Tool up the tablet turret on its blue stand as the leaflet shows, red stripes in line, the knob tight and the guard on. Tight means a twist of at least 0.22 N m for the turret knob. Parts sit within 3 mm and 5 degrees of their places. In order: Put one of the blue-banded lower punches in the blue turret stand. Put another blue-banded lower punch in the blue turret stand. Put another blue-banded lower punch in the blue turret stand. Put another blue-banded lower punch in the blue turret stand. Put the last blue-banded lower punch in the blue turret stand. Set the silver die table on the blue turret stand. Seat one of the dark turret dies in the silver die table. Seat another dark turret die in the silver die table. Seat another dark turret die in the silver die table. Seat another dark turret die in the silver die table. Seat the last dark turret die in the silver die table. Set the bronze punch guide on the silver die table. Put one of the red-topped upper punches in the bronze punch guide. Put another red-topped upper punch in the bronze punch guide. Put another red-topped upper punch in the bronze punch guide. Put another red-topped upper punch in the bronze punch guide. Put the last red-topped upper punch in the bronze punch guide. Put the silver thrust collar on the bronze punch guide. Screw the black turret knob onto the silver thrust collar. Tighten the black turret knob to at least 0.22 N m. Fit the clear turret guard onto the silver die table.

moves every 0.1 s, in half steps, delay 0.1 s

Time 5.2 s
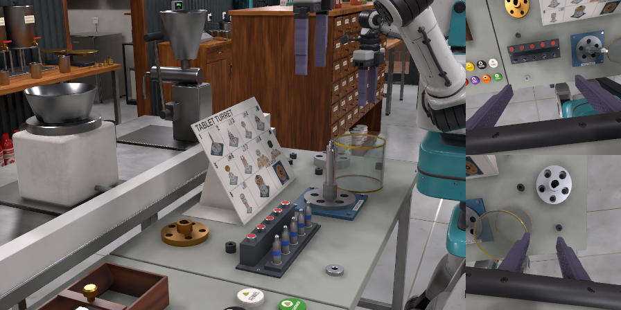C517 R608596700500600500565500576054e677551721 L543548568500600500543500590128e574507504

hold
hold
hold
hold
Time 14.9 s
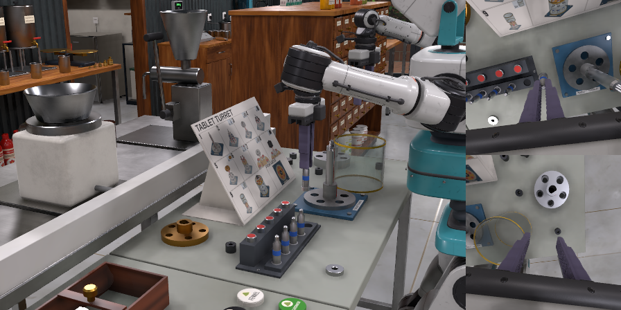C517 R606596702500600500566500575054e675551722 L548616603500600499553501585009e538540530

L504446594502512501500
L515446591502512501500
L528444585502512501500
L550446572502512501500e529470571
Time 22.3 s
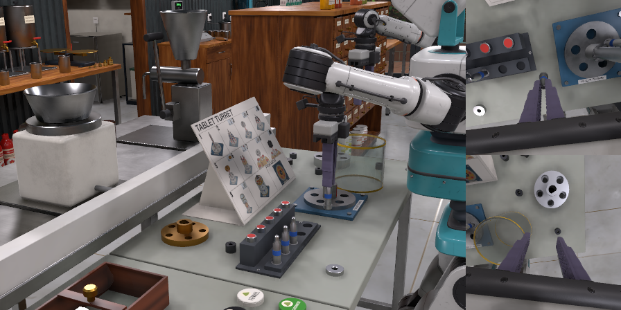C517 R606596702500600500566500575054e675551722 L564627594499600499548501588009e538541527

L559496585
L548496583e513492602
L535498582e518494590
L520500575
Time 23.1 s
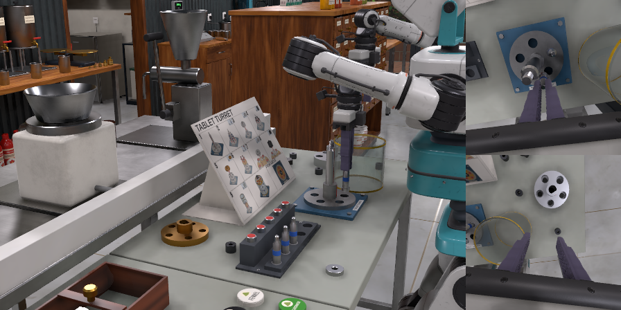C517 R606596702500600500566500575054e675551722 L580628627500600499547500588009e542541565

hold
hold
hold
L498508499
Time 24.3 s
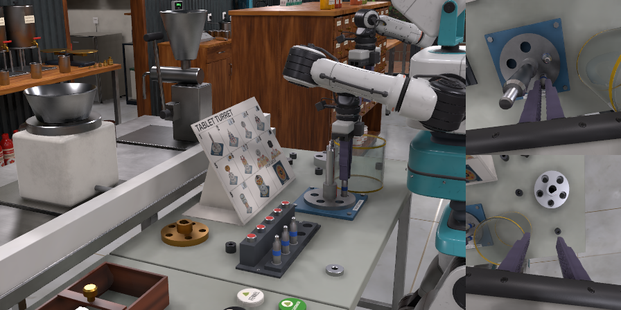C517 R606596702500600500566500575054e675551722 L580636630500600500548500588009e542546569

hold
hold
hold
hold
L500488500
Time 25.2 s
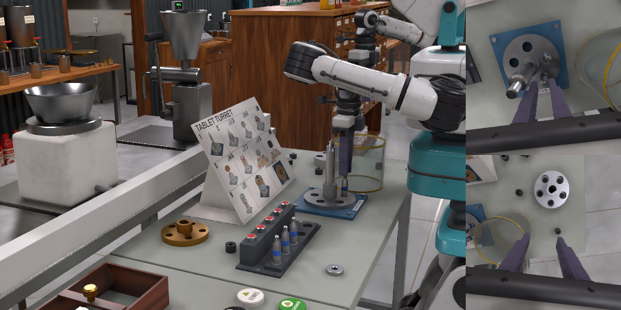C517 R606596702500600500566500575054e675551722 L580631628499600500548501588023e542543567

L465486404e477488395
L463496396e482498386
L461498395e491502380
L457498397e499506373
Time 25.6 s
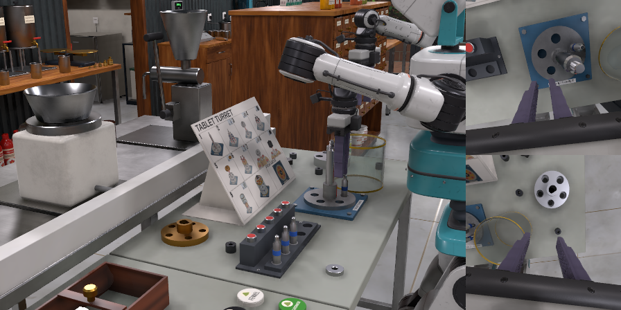C517 R606596702500600500566500575054e675551722 L572627609499600501548500588023e538540545

L451500400e509512372
L442500402e522518375
L436500405e532524377
L430498411e539528388
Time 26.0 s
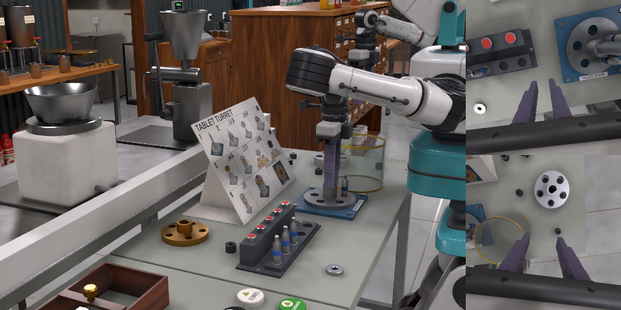C517 R606596702500600500566500575054e675551722 L562626587500600501548500588023e540543517

L425498415e545530399
L422502416e547530414
L422508416e547530426
L435518430
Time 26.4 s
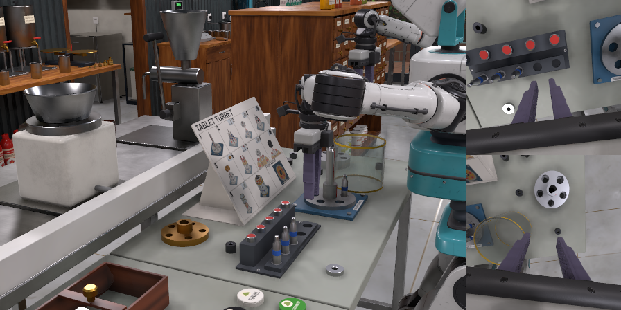C517 R606596702500600500566500575054e675551722 L546626568500600501548499588023e549550493

L457534455
L477544477
L489544491
L497532498
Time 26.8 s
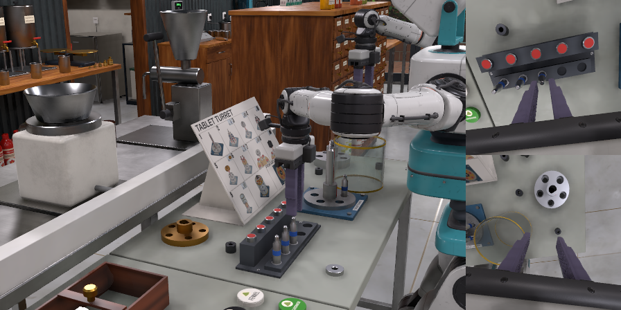C517 R606596702500600500566500575054e675551722 L536633558500600500548500588023e555555486

L500516500
hold
L500500500
hold
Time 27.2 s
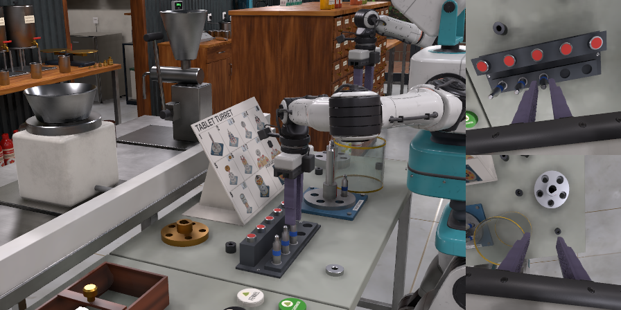C517 R606596702500600500566500575054e675551722 L536637558499600500548501588023e554556486

L499500502500500500477
hold
L500500500
hold
hold
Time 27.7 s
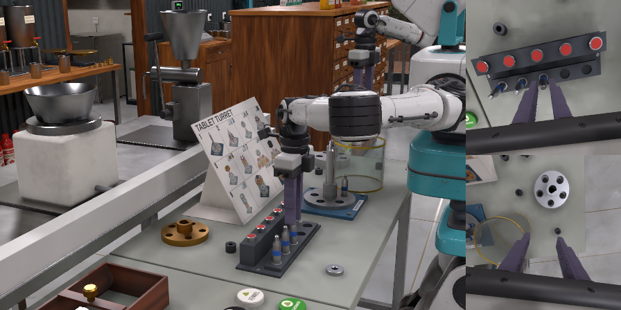C517 R606596702500600500566500575054e675551722 L536637558499600500548501588023e554556486

hold
hold
hold
L500478500
L501454503
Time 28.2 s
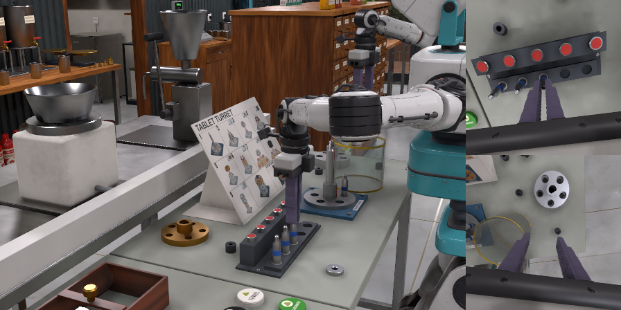C517 R606596702500600500566500575054e675551722 L536637558500600499548501588009e554556486

L505434515500502500500
L509428531
L518446560500504500500e469458547
L527472584e456454574
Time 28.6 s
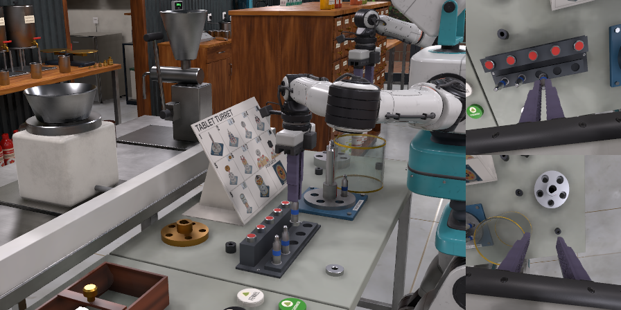C517 R606596701500600500566500575054e675551722 L537623563499600500549501587009e553552488

L529494595500506500500e451464589
L529508599501506498500e452476595
L529516599501506498500e459480599
L529516599503506499500
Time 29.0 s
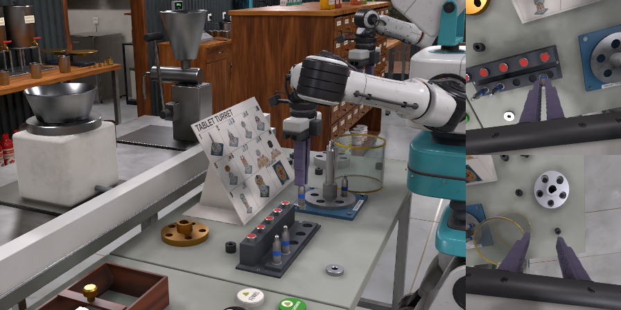C517 R606595702500600500566500575054e675551722 L544622583500600499552501585009e543544507

L531516600502506501500
L531516600502506501500
L529516599503506499500
L527516598503506499500e497502601
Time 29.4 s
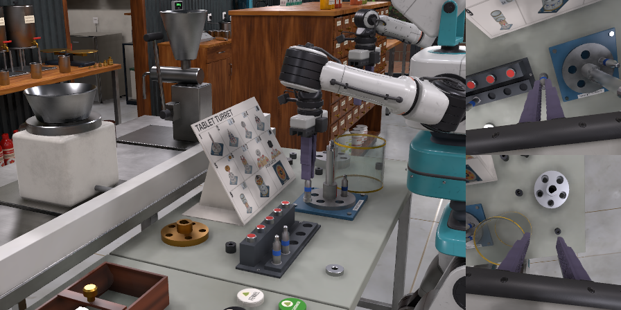C517 R606596702500600500566500575054e675551722 L551626605499600499556501583009e537542531

L529516599502506501500
L528514596502504501500
L525512583503504499500
L518510562
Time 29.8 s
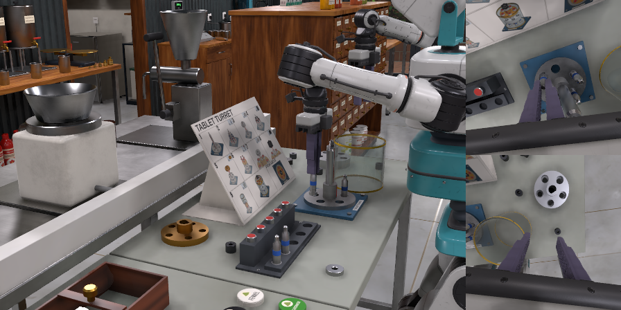C517 R606596702500600500566500575054e675551722 L557629626500600499559501581009e538544554

L509504536
hold
hold
L500500500
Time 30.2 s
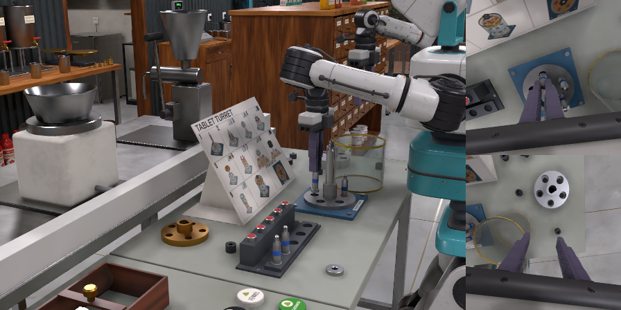C517 R606596702500600500566500575054e675551722 L559630633500600500560500580009e540546562

L500502500
L500512500
L498522499
L497526501e500508507
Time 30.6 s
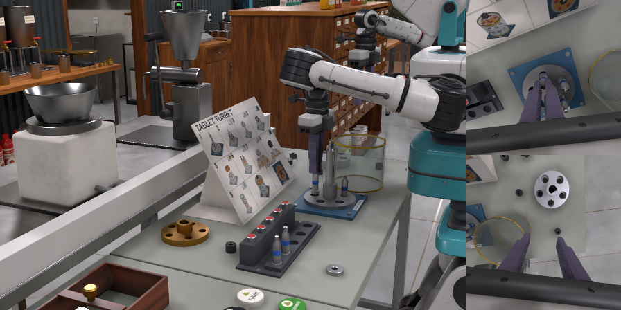C517 R606596702500600500566500575054e675551722 L559632633500600500560500580009e539547562

L500522500
L500514500
L500504500
hold
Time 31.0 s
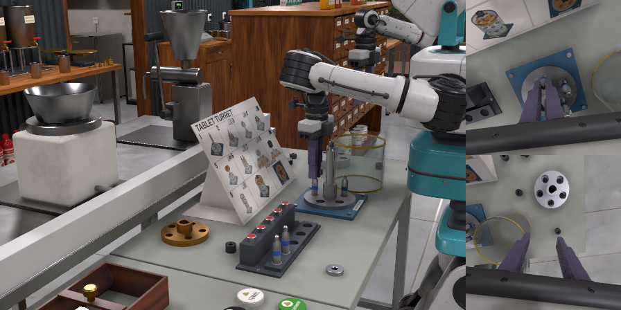C517 R607596702500600500566500575054e675551722 L559636633500600500560500580009e539548563

hold
L500500500
hold
hold
hold
L500500500500500500514
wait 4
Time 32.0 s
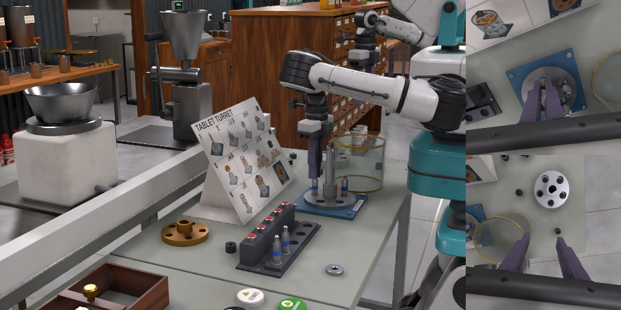C517 R606596702500600500566500575054e675551722 L559636633500600500560500580012e539548563

hold
L500494500
L501480498
L498466487
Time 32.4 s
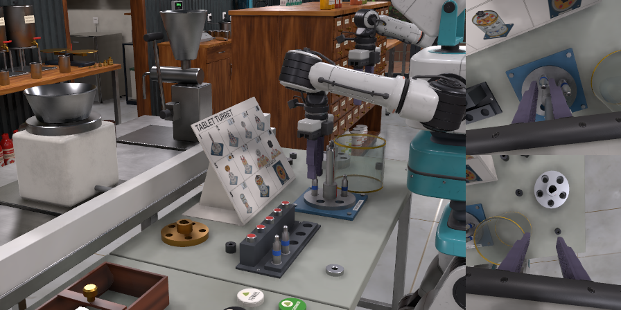C517 R606596702500600500566500575054e675551722 L559635633500600500560500580023e539548563

L489464461
L477470434500498500500
L473482413500496500500e488482411
L468492401498496499500
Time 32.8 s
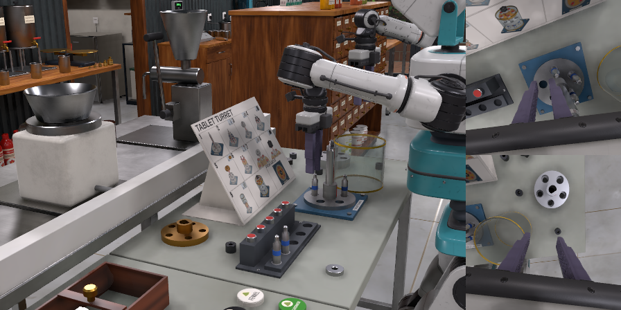C517 R606596702500600500566500575054e675551722 L556628622500600501559500581023e538544554

L468498399498494499500
L468498399497494501500
L468498399497494501500e512502395
L469500397498494499500e520506393
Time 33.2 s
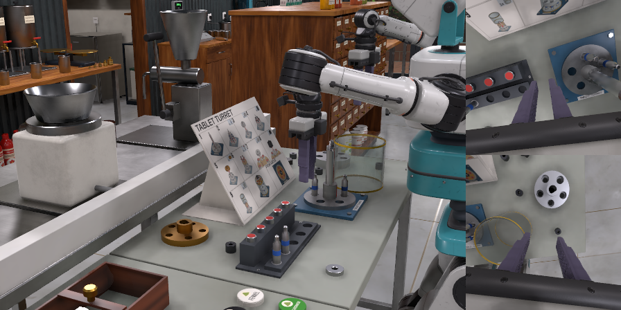C517 R606596702500600500566500575054e675551722 L548627600499600500556500583023e537544531

L468500399498494499500e527512393
L466498398497494501500e535514400
L466498398497494501500
L468498399498494499500
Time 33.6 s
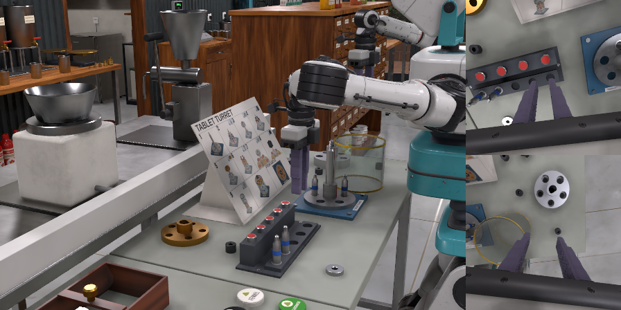C517 R606596702500600500566500575054e675551722 L541627578500600500552500586023e543546507

L468500399
L468502399497496501500
L469508400499494502500
L473516413
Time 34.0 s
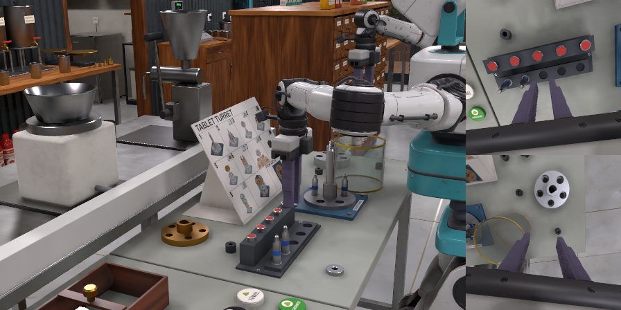C517 R606596702500600500566500575054e675551722 L534627556500600501549500587023e555553486

L480530444
L489540472
L495542492
L498534499
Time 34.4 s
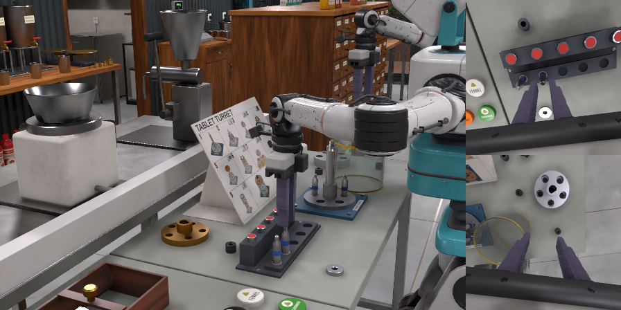C517 R606596702500600500566500575054e675551722 L530634545500600501548500588023e563559477

L500518500
L500506500
hold
hold
L500498500500500500477
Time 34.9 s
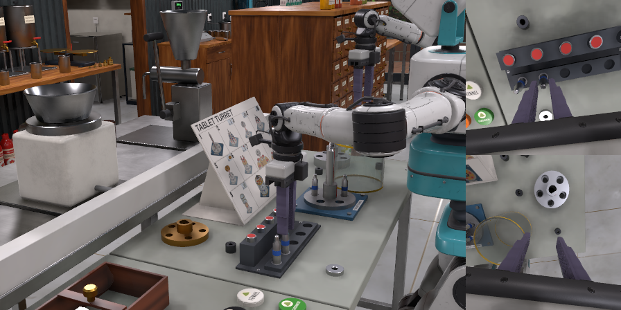C517 R606596702500600500566500575054e675551722 L530637545499600500548500588023e563560478

hold
hold
hold
hold
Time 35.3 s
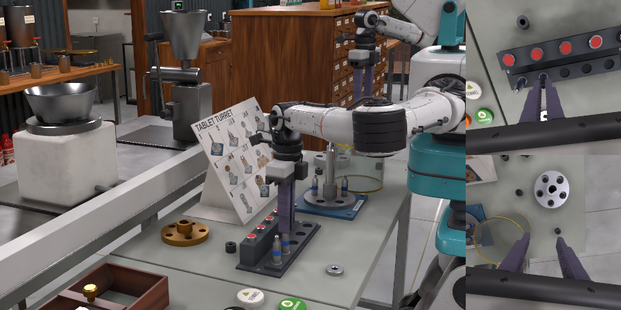C517 R606596702500600500566500575054e675551722 L530637545499600500548500588009e563560478

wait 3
L500480500
L501460505
L515456525e487480513
L530464551e471468529
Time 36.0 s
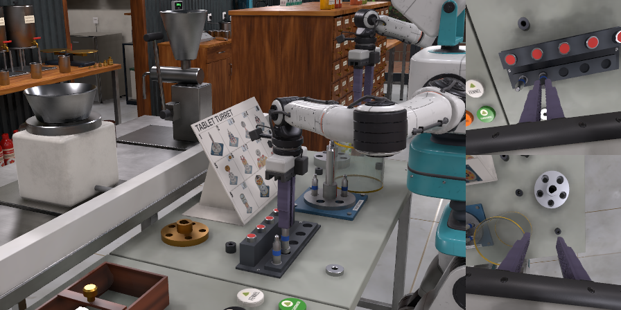C517 R606596702500600500566500575054e675551722 L530633545499600500548500588009e563560478

L544480571e457468544
L552494585
L555502591
L555504591
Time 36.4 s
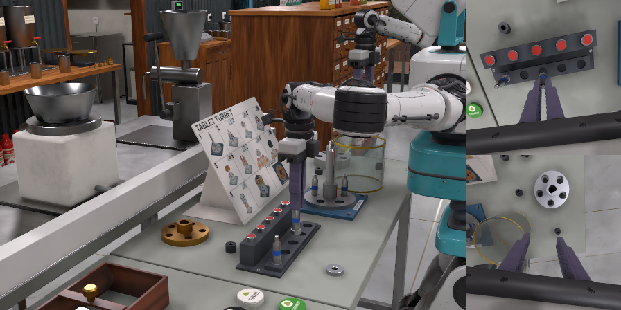C517 R606596702500600500566500575054e675551722 L539628560499600499548501588009e554553487

L556504592e447468592
L556502592
L555502591
L554504593
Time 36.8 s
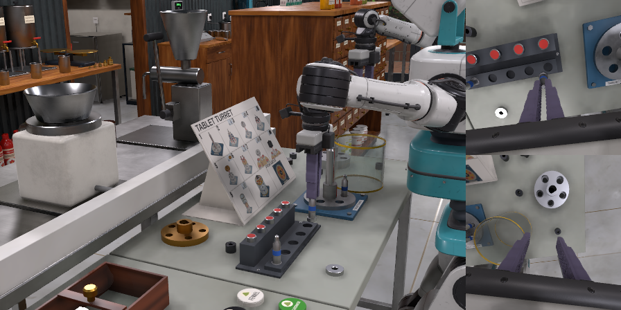C517 R606596702500600500566500575054e675550722 L551629580499600499548501588009e542546507

L555504594e475484618
L555504594e485486617
L555504594e495492616
L553502590e503498611
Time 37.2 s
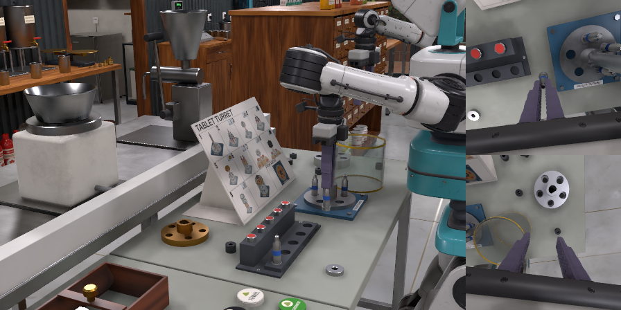C517 R606596702500600500566499575054e675551722 L564630600499600499548501588009e537542533

L547502577e509500594
L535502561e510502569
L519500535
hold
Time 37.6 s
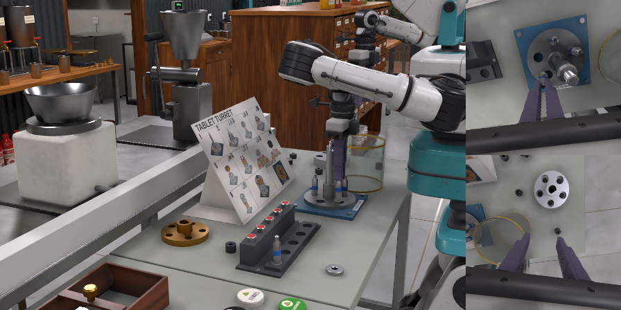C517 R606596702500600500566500575054e675551722 L574631616499600499548501588009e538542554

L500500500
hold
hold
L500510500498500499500
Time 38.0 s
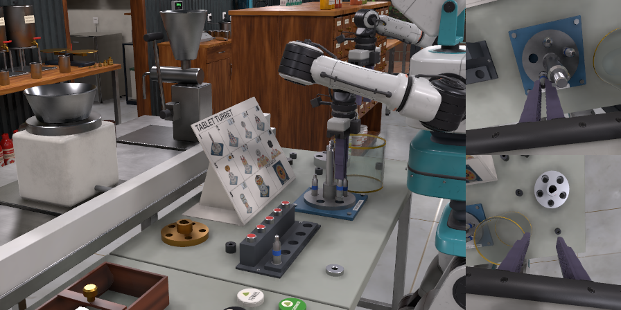C517 R606596702500600500566500575054e675551722 L575631618499600500548500588009e538542556

L500520500
L500524500
L499522497
hold
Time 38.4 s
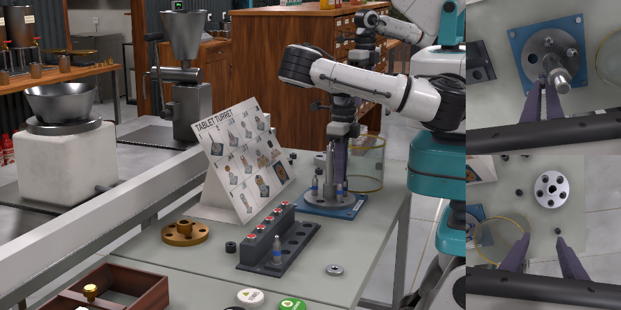C517 R606596702500600500566500575054e675551722 L575635618500600499548501588009e538545557

L500504500
hold
hold
L500500500
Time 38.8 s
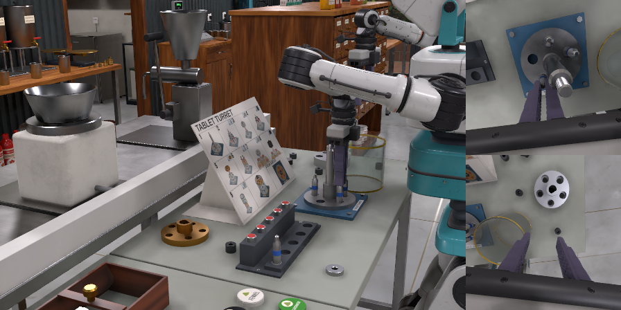C517 R606596702500600500566500575054e675550722 L575636618500600499548501588009e538545557

hold
hold
hold
L500500500500500500514
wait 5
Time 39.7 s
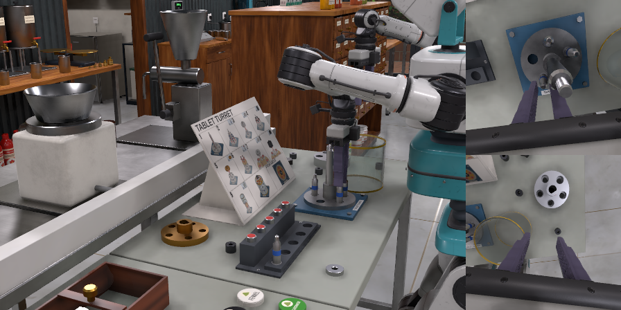C517 R606596702500600500566500575054e675551722 L575636618500600499548500588023e538545557

L500494500
L500476500
L493464489
L475464459
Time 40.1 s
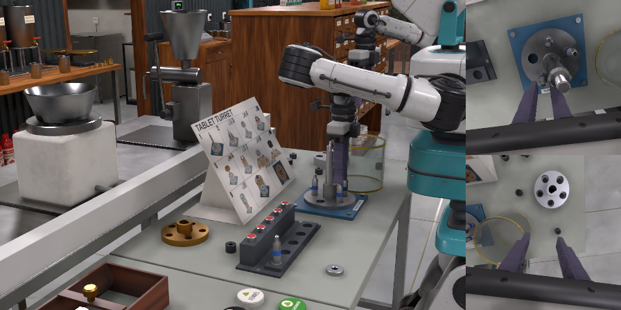C517 R606596702500600500566500575054e675551722 L575632618500600500548500588023e538544556

L461472432
L449482413500498500500
L445492406e502500380
L444498403498498499500e512506379
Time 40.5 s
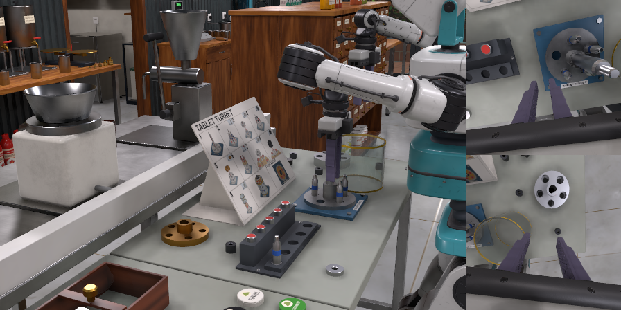C517 R606596702500600500566500575054e675551722 L565627602500600500547500588023e537542538

L444500403498496499500e521514380
L442500402e531520383
L442498402499498502500e542522385
L442498402497498501500
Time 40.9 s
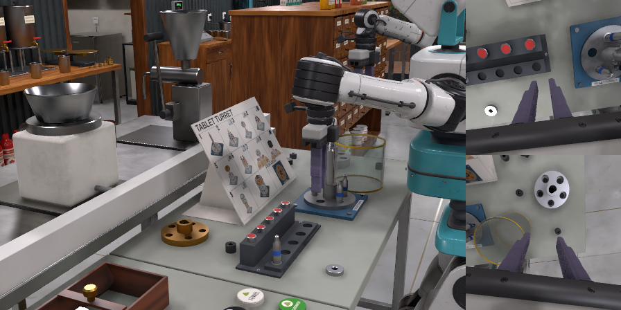C517 R606596702500600500566500575054e675551722 L553627581501600501545499589023e541545511

L442500402497496501500
L442500402
L442498402497498501500
L441498401497498501500
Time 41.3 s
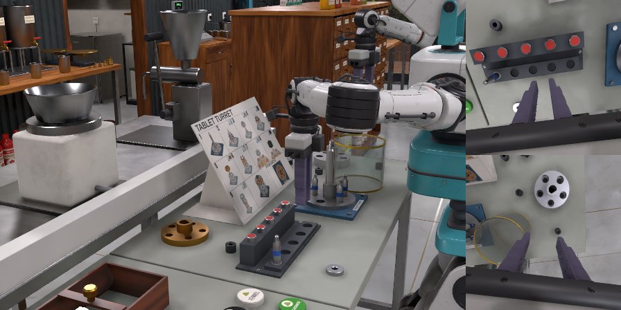C517 R606596702500600500566500575054e675551722 L541626560501600501543499590023e553552488

L440502403497496501500
L441506404
L448516412
L463530441
